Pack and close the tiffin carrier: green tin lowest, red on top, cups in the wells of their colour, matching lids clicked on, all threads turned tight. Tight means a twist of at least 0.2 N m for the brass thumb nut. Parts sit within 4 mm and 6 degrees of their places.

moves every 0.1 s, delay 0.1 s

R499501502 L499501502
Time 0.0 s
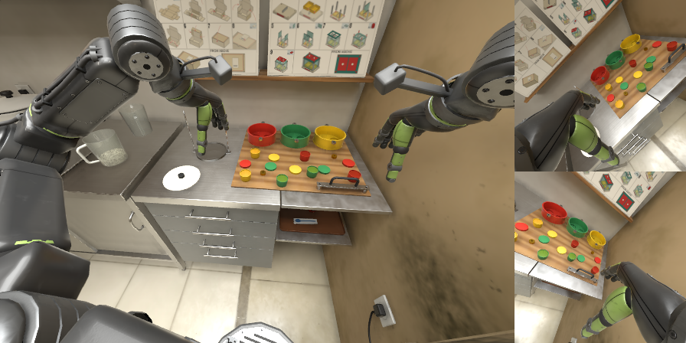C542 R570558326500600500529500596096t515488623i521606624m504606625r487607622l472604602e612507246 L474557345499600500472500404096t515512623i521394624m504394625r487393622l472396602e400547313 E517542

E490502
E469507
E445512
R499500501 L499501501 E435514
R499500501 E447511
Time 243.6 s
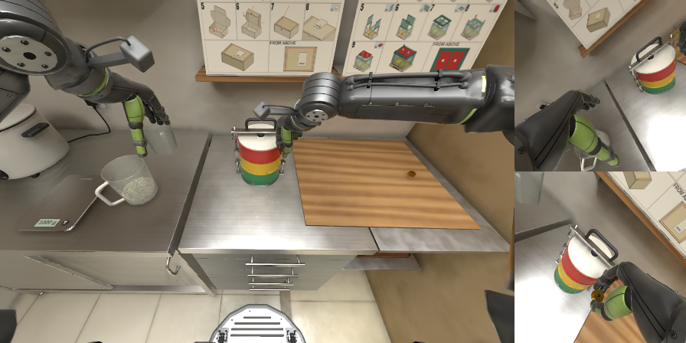C546 R519581354501600499483501599018t516530625i523563625m507564626r490542556l478542551e595524299 L444556332499600500501500400096t515512623i521394624m504394625r487393622l472396602e385545282 E500546

R459471510500497501500e456489513
R458472511501497501500e454490511
R458474512501497500500e451493510
R457481513501497500500e448498509
R459491516500497501500e449504508
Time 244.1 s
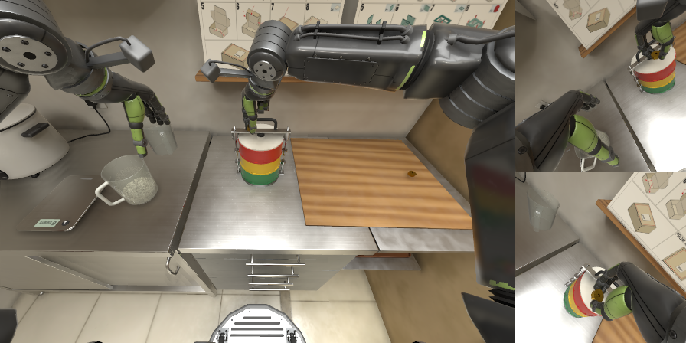C546 R496566361501600499477501597018t516530625i523563625m507564626r490542556l478542551e573518304 L445556332499600500501500400096t515512623i521394624m504394625r487393622l472396602e386545282 E500546

R474510522500497501500t500512497m499493497r500501499
R491525527501498500500t500513496i499495499m499492497
R501525532t500514495i499494498
R503515531501499501500
R502506519t500514496
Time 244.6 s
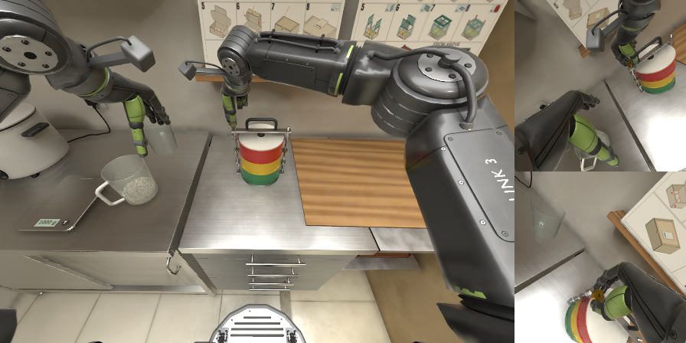C546 R483571374501600499473502596017t516531624i523563625m506564625r490543556l478542551e556526309 L445556332499600500501500400096t515512623i521394624m504394625r487393622l472396602e386545282 E500546

hold
hold
R503499498501500500500
R503500499
R502503499
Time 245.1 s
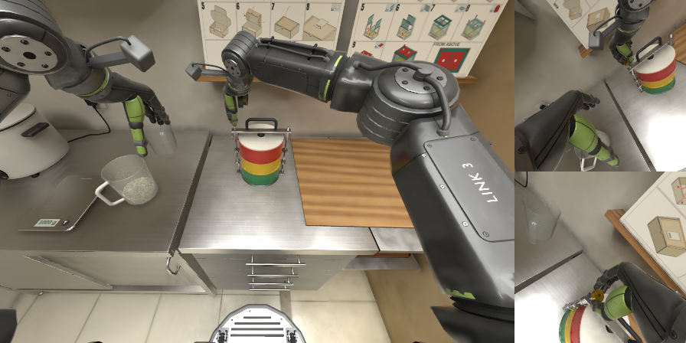C546 R483573379501600499472501596017t515531624i523563625m506564625r490543555l478542551e554529310 L445556332499600500501500400096t515512623i521394624m504394625r487393622l472396602e386545282 E500546

R502506498
R502507498
R501506498
R501503499m500491496
hold
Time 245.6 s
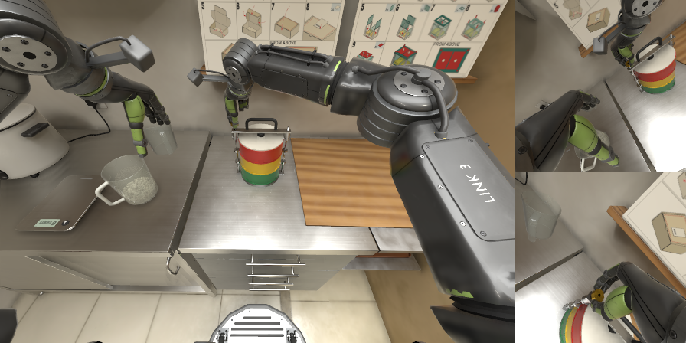C546 R483576379501600500472501596017t515531624i523563625m506564625r490543555l478542551e554530310 L445556332499600500501500400096t515512623i521394624m504394625r487393622l472396602e386545282 E500546

hold
hold
hold
R502499498
R502498497
hold
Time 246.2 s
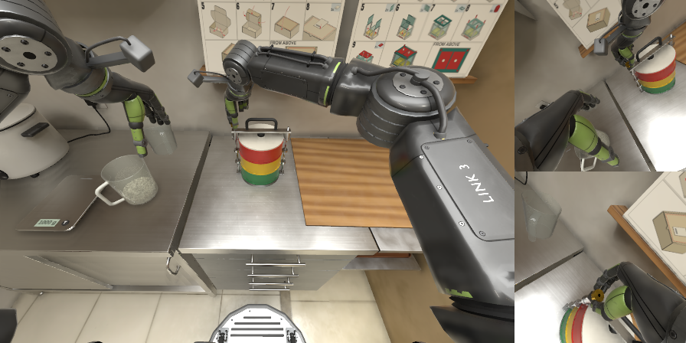C546 R483576379501600500472501596017t515531624i523562625m506563625r490543555l478542551e554530310 L445556332499600500501500400096t515512623i521394624m504394625r487393622l472396602e386545282 E500546

hold
hold
R502501498
R502502498
R502504498
R503504499500504500500
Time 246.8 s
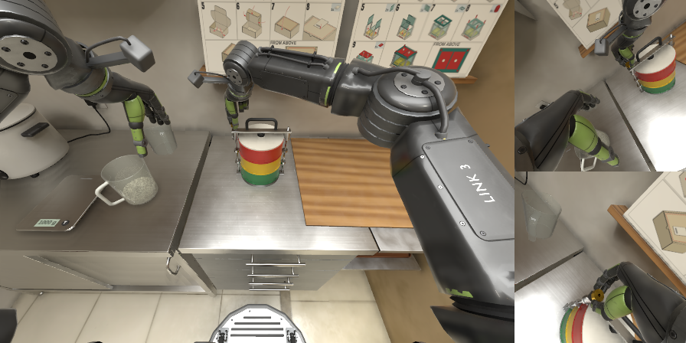C546 R483577379501600500472500596017t516531624i523563625m506563625r490543555l478542551e555530310 L445556332499600500501500400096t515512623i521394624m504394625r487393622l472396602e386545282 E500546

R502502499500522500500e477502499
R502500499500540500500t499513496e461511499
R502498499501545500500e451519498
R502499499501542500500
R502499499500533499500
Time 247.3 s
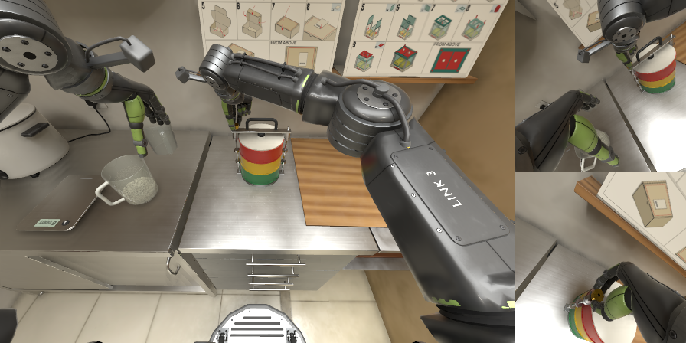C546 R483578379500600500528500596017t515530624i524563625m506563625r490543555l478542551e544535310 L445556332499600500501500400096t515512623i521394624m504394625r487393622l472396602e386545282 E500546

R503499498500517499500
R503499498
hold
hold
Rt501508498i500497499m500496498
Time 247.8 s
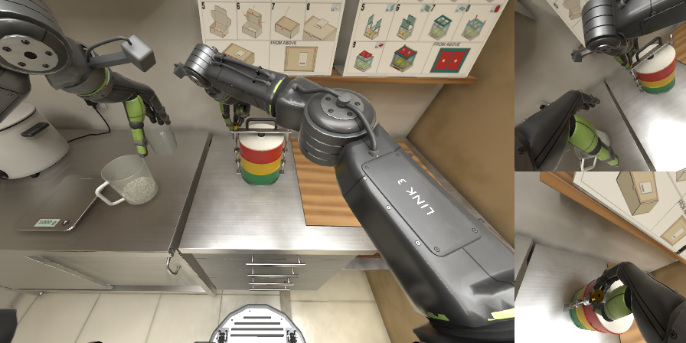C546 R483578379501600500549500587017t514530624i524562625m506563625r490543555l478542551e532537307 L445556332499600500501500400096t515512623i521394624m504394625r487393622l472396602e386545282 E500546

Rt500501500i500499500m500499500
Rt500498500i500502500m500502500
Rt500497500i500504500m500504500
Rt500494499i500508500m500508500r500499502l500499501
Rt500494499m500506500r500499504l500498504
Rt500496500r500498507l501498506
Rt500499500l500500504
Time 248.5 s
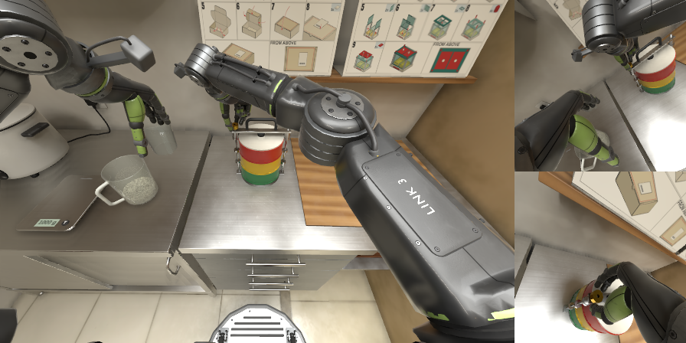C546 R484578380501600500549500587032t514523624i524570625m506570625r490542558l478541552e532536307 L445556332499600500501500400096t515512623i521394624m504394625r487393622l472396602e386545282 E500546

R502493497r500500502l500500502
R503480498r500500502l500500502
R511470502500499500500
R526471508500498500500r500500502
R541478514500497500500r500500502l500500501
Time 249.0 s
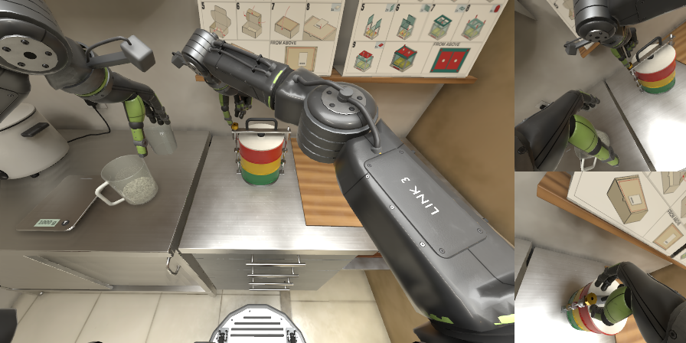C546 R485570380501600500548500588034t514522624i524571625m506571625r490541564l478540558e531533306 L445556332499600500501500400096t515512623i521394624m504394625r487393622l472396602e386545282 E500546

R548488517500496501500
R551494517500496501500l501500501
R553498515500496500500l501499501
R554499509501495500500
R555500501501495500500e550498501
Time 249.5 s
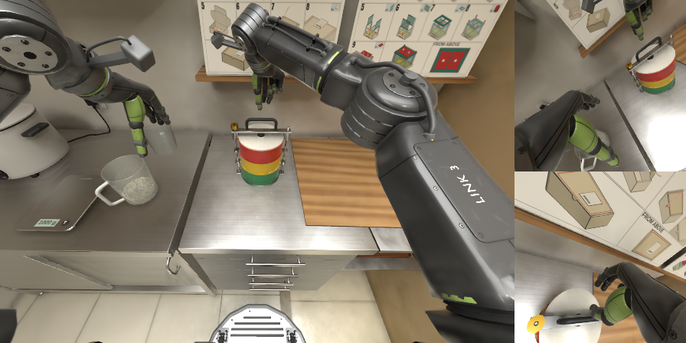C546 R509564390501600499542500591034t514522624i524571625m506571625r490541566l479539559e551531310 L445556332499600500501500400096t515512623i521394624m504394625r487393622l472396602e386545282 E500546

R555499494500496500500e550497496
R553499486500496500500e552501492
R550502481500495500500e553502487
R549508477500495500500
R543517477499495500500
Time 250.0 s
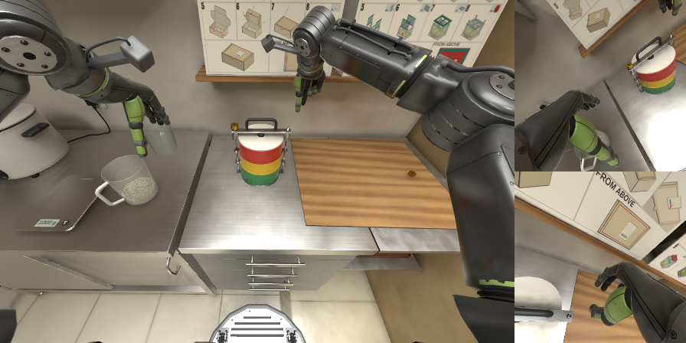C546 R535564387501600500534499594034t514522624i524571625m506571625r490541566l479539559e583531307 L445556332500600500501500400096t515512623i521394624m504394625r487393622l472396602e386545281 E500546

R536531480499496500500
R527542486499496500500
R518549491500496500500
R510550494500496500500e511520496
R505550496500497500500e505519499
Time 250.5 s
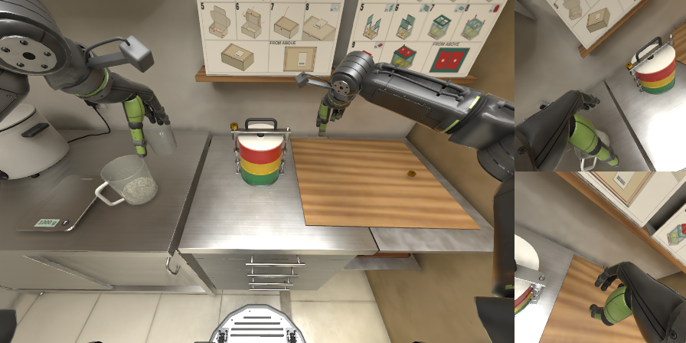C546 R555580378501600500526500597034t514522624i524571625m506571625r490541566l479539559e604542298 L444556332499600500501500400096t515512623i521394624m504394625r487393622l472396602e385545282 E500546

R502539498500498501500e500516502
R502520499
hold
hold
hold
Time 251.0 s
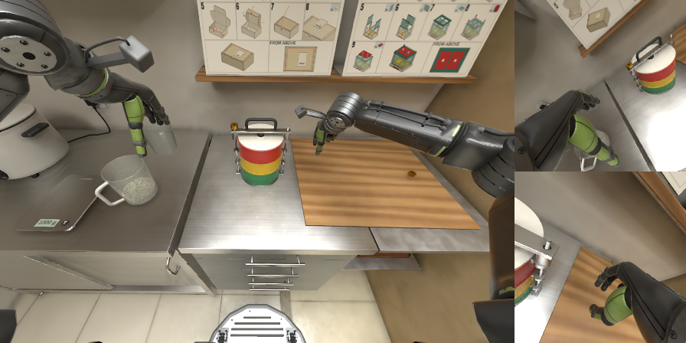C546 R556599377501600500522500598034t514522624i524571625m506571625r490541566l479539559e606548297 L444556332499600500501500400096t515512623i521394624m504394625r487393622l472396602e385545281 E500546

B500497500
B500487500
B500472500
R507501499 B500459500
B500453499
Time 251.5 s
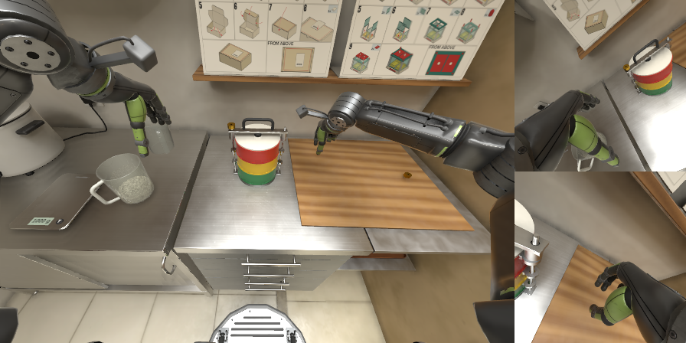C546 R559598377502600500522499598034t514522624i524571625m506571625r490541566l479539559e609548297 L446557332500600500501500400096t515512623i521394624m504394625r487393622l472396602e388545283 E500546

B499453499
B499460499
B500473500
B500487500
hold
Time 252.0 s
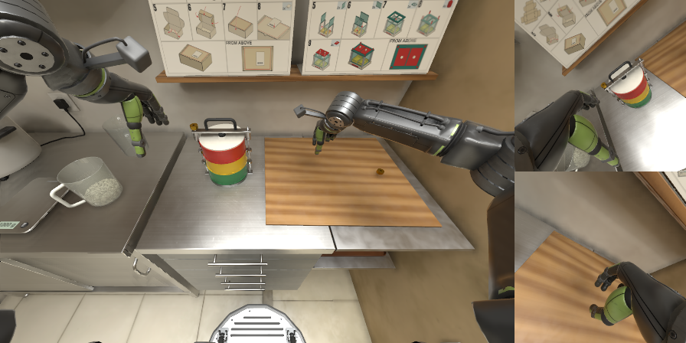C546 R554599378499600500522500598034t514522624i524571625m506571625r490541566l479539559e600548298 L442556332498600500501500400096t515512623i521394624m504394625r487393622l472396602e379545281 E500546

hold
hold
hold
hold
hold
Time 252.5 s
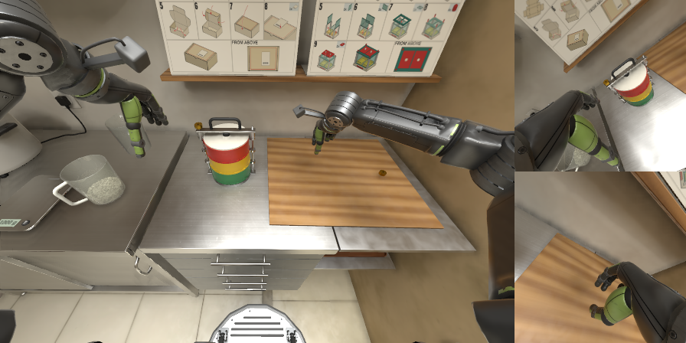C546 R555599377501600500522500598034t514522624i524571625m506571625r490541566l479539559e605548298 L443556332500600500501500400096t515512623i521394624m504394625r487393622l472396602e384545280 E500546

hold
hold
hold
R514503498t501496500i500505500m500505500
R531508498t501495500i500506500m500506500
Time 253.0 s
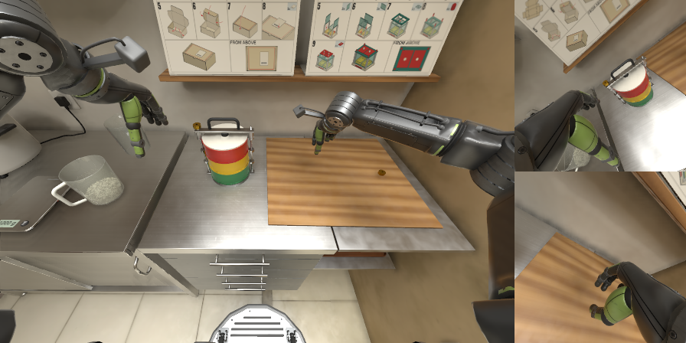C546 R555599377501600500522500598034t514522624i524571625m506571625r490541566l479539559e605548298 L443556332499600500501500400096t515512623i521394624m504394625r487393622l472396602e383545280 E500546

R543512498
R548513498
R551515497e520506480
R551514497e518505481
R552514498e516506482
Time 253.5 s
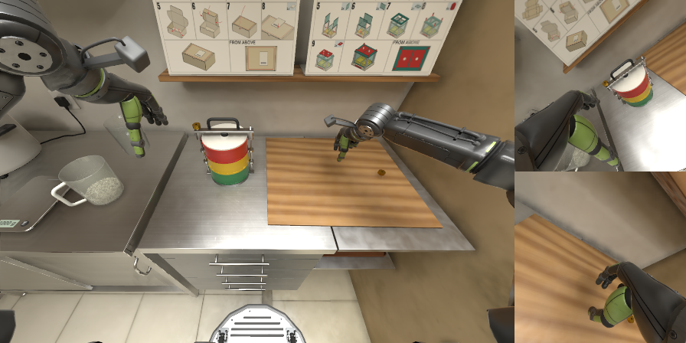C546 R580607377500600500522500598044t515517624i524577625m506577625r490541566l479539559e615551288 L443556332499600500501500400096t515512623i521394624m504394625r487393622l472396602e383545280 E500546

R552515498500500500500
R553515497
R552515497
R551514498500500499500
R549514498
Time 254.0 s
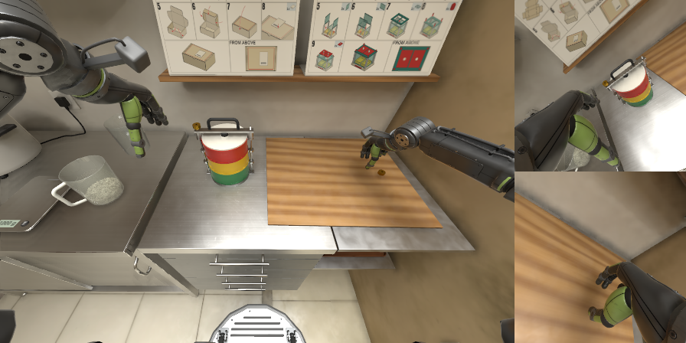C546 R609616376500600499522501598044t515517624i524577625m506577625r490541566l479539559e622555279 L443556332499600500501500400096t515512623i521394624m504394625r487393622l472396602e383545281 E500546

R544512498
R535509498e500503500
R520505498
hold
R499499499
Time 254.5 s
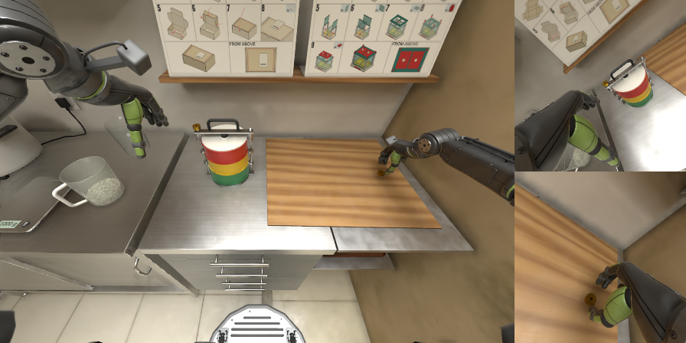C546 R627622376501600499522501598044t515517624i524577625m506577625r490541566l479539559e623559277 L443557332499600500501500400096t515512623i521394624m504394625r487393622l472396602e382546280 E500546

hold
R499499499m500501500
R499509498t500505500i499498500m500499500
R499518498500500501500t500502500i500498500m500498500
R499516498t500505500i500498500
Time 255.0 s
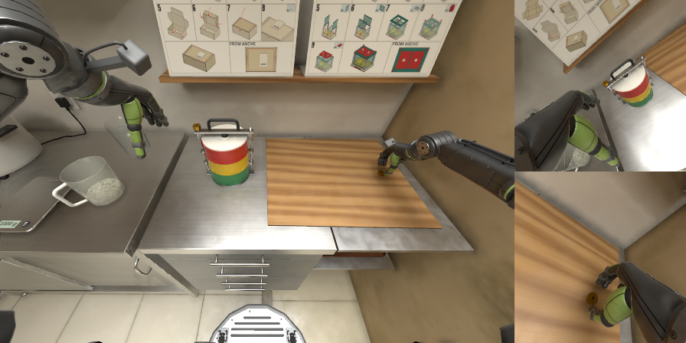C546 R627625375501600499522501598042t515520624i524576625m506576625r490541566l479539559e623559277 L443557332499600500501500400096t515512623i521394624m504394625r487393622l472396602e383546280 E500546

R499509499t500499500i500501500m500501500
R499504499i500500501m500500501
hold
Ri500499500
hold
hold
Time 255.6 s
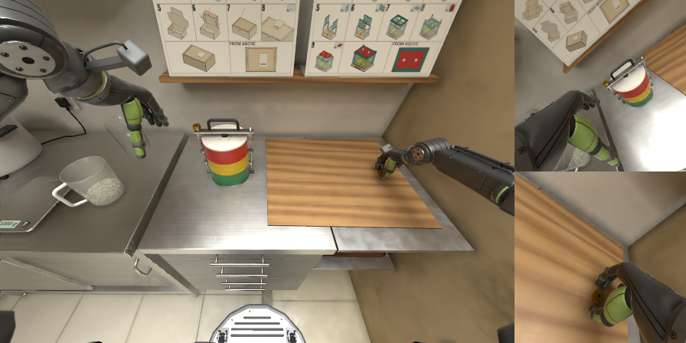C546 R627629375500600499522501598041t515519624i524575626m506575626r490541566l479539559e622562277 L443557332499600500501500400096t515512623i521394624m504394625r487393622l472396602e382546280 E500546

hold
R499498499
R499497499
hold
R499498499
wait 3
Li501500500r500508501l500501501
Li502500500m501500500r500538496l502520507
Lm502500500r502562471l505552498
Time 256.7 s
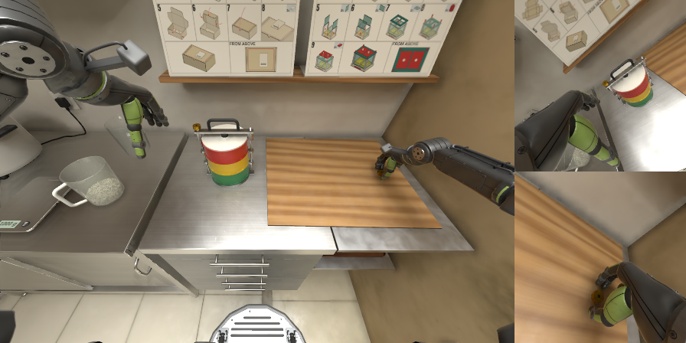C546 R627629375500600499522501598041t515519624i524575625m506575626r490541566l479539559e623562277 L443557332499600500501500400096t515512623i521394624m504394625r488395622l472396602e382546280 E500546

Li502500500r502552451l507561471
Lr503524452l505539452
Lr501504474l502512465
Ll500499484
Ll501500497
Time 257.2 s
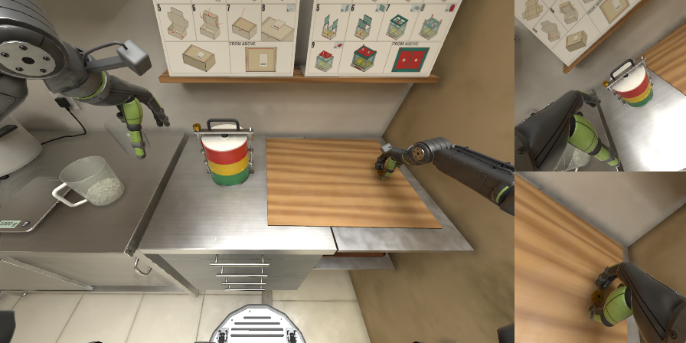C546 R627629375500600499522501598041t515519624i524575625m506575626r490541566l479539559e623562277 L443557332499600500501500400096t515512623i524395624m506394625r490460567l479462564e382546280 E500546

Rt500504500i500495500m500494499 Lt500489501i500515501m500512500l500499497
Lt500488501
Rt500504500i500495500m500495500 Lt500487501i500512500m500512500
Rt500503500i500495500m500496500 Lt500488500i500511500m500512500
Rt500503500i500495500m501496500 Lt500488500i500512500m500512500
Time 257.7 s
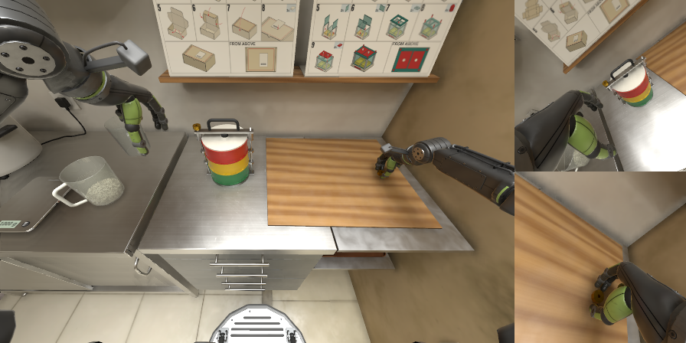C546 R627629375500600499522501598031t515523624i524569625m506569625r490541566l479539559e623562277 L443557332499600500501500400074t515498625i524411625m506408625r490460567l478461560e382546280 E500546

Rt500503500i500495500m501495500 Lt500489500i500511500m500512500
Rt500503500i500495500m500496500 Lt500489500i500510500m500512500
Rt499503500i500495500m500495500 Lt500490500i500505500m500507500
Rt499504500i500495500m500495500 Lt500497500i500504500m500505500
Rt500499500i500494500m500501500 Lt500497500m500503500
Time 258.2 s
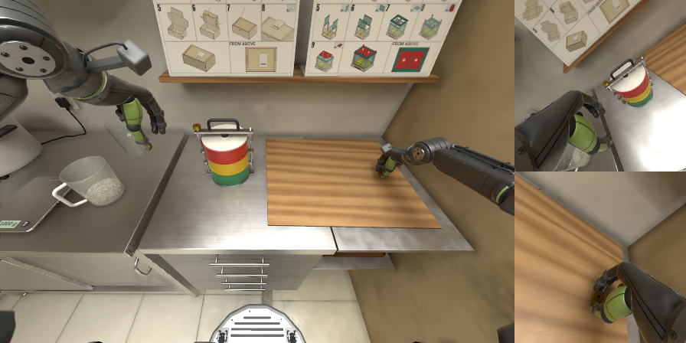C546 R627629375500600499522501598020t515527624i524561626m507563625r490541566l479539559e623562277 L443557332499600500501500400040t515481625i524426626m506425625r490460567l478461560e382546280 E500546

Rt500501500i500499500m500499500 Lt500499500i500502500m500502500r500500499
Rt501507499i499498499m500496499 Lt500493499i499504499m500504499r500499498l501500499
Rt501513497i499497498m499494498r500500497l500500497 Lt500498500i499500500m501501500r500499500l501500500
Rt501510498m499496498l501500497 Li500499500r500500501
R498493499t501510498i499496499m500495498r500500497 L500501506500499499500r500500501
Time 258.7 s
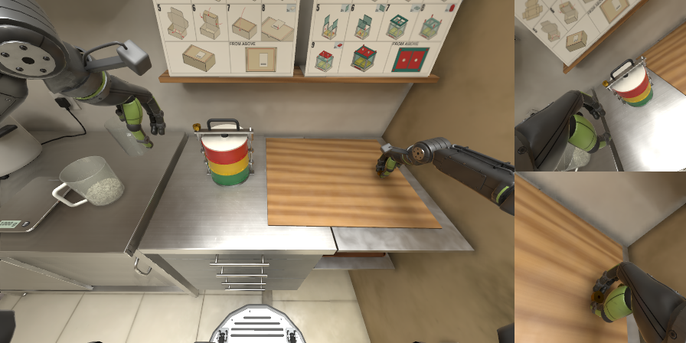C546 R627629375500600499522501598017t515528624i524559625m506562626r490540564l479539558e623562278 L443557332499600500501500400033t515477624i523429625m506429625r490459566l479461559e382546280 E500546

R497483499i499496499r500500497l501501497 L502504519500497498500m500499500
R491474500500499500500 L504507532500495497500
R481470500500498500500r499500497l500500498 L505508542501493495500
R469469501500497500500t500509497r499500497l500500498 L506509547501491494500
R460470501500496500500e499486503 L506511548502490493500
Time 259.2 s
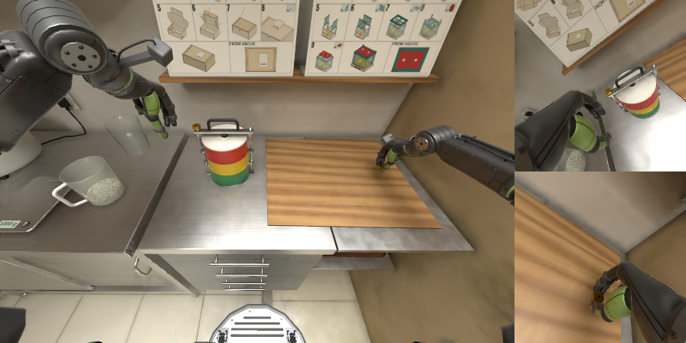C546 R621618376500600499520501598017t515528624i523559625m507562626r490540560l479540554e623558276 L445560348505600500510499400035t515478625i524428625m507428625r490460566l479461560e387548286 E500546

R454472500500495500500t500511497i499495498m499493497r500501498l500501498 L505511549502490493500
R452475500500495500500t501513497i499494498r500501498 L505510548502490493500e520504518
R450476501500495500500m499492497l500501499 L505508545503491494500
R450478501500494500500r500501499l500501499 L505508539503493496500
R450480500500494500500t501513496 L503506526502496498500
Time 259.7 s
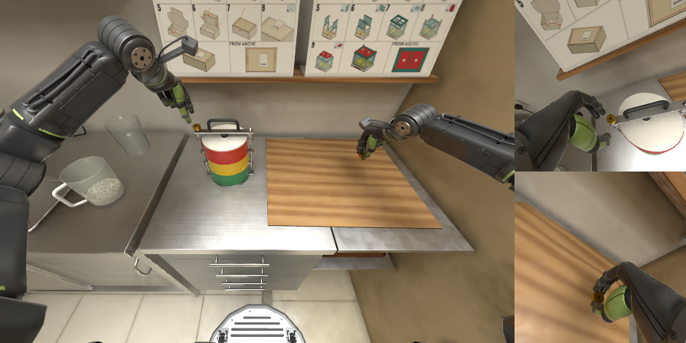C546 R596605376500600500511500599017t515529624i523559625m506562625r490541557l478541551e622552279 L449567374517598504527499404035t515478625i524428625m507428625r490460566l479461560e398550297 E500546

R450479500500494500500m500493497r500502499 L501501511
R449478500500494500500
R449479500500494501500
R450479501500494501500e479489521
R451479501499494500500e476487522
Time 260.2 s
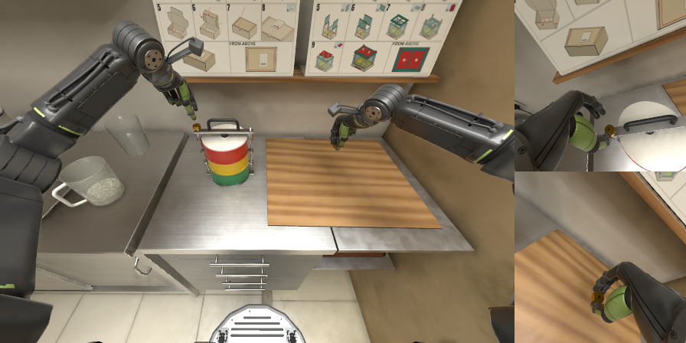C546 R568594377500600500500500600017t515529624i523559625m506562625r490543556l478541551e615548288 L450568379518598506529500404035t515478625i524428625m507428625r490460566l479461560e402551300 E500546

R450479501499494500500e475490521
R450479501500494500500e473490521
R451479501501494500500e472489519
R451479500501494500500e469488519
R451479500500494500500
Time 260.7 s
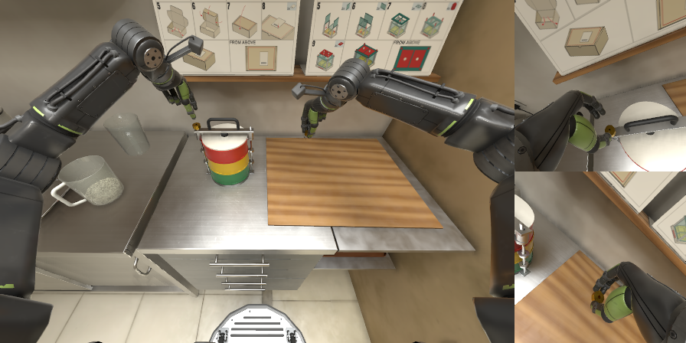C546 R541582378501600500488500599017t515529624i523559625m506562625r490543556l478541551e601541299 L450567379518598506529500404035t515478625i524428625m507428625r490460566l479461560e402550299 E500546

R450479500500494501500
R450480501500495501500
R451480501500495500500
R451482501501495500500e458489512
R451485500501495500500t500513497e458490509
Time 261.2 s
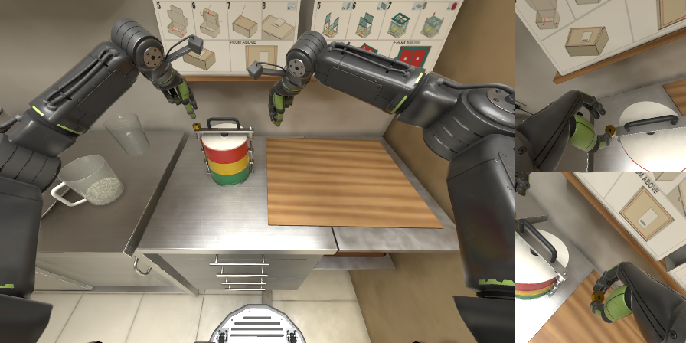C546 R514572379500600499478501597017t515529624i523559625m506562625r490543556l478541551e582536307 L450567379518598506529500404035t515478625i524428625m507428625r490460566l479461560e403551299 E500546

R456493500500496500500
R464504500500497501500
R478508500
R492504499
R500500499501500500500
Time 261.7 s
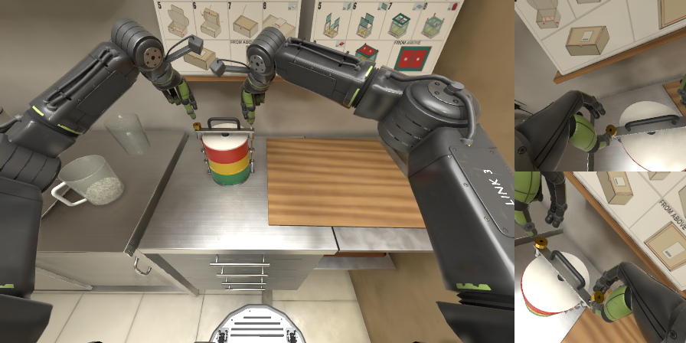C546 R495572380500600499473501596017t515529624i523559625m506562625r490543556l478541551e565534311 L450567379518598506529500404035t515478625i524428625m507428625r490460566l479461560e403551299 E500546

R502499498
hold
hold
hold
R502499499 L502498498
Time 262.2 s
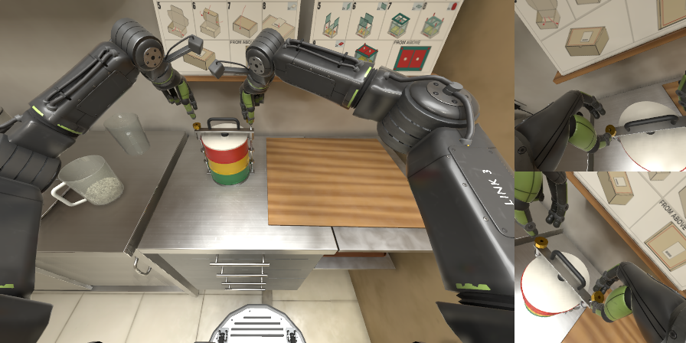C546 R495572380500600500472500596017t515529624i523559625m506562625r490543556l478541551e564534311 L450567379518598506529500404035t515478625i524428625m507428625r490460566l479461560e403551299 E500546

L502497498
hold
hold
hold
R501503497501499498500
R501508496502499497500
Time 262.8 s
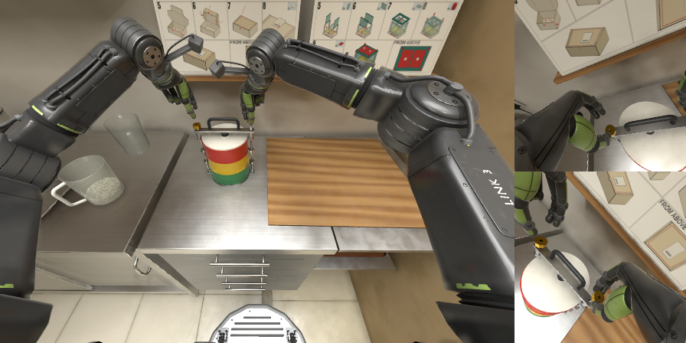C546 R495572380500600500472500596017t515529624i523559625m506562625r490543556l478541551e564534311 L450566379518598506529500404035t515478625i524428625m507428625r490460566l479461560e403550299 E500546

R502509497502500498500
R502506499501500499500
R502503499
hold
hold
